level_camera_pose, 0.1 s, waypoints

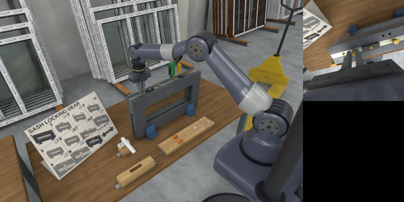R -88 576 930, 0 100 0, 80 0 60, 13. Base. Camera 1629, -3 57 82, 100 6 0
R478644482500600500580500560013 B500500500

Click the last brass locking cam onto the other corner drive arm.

R478648482500600500579500561000
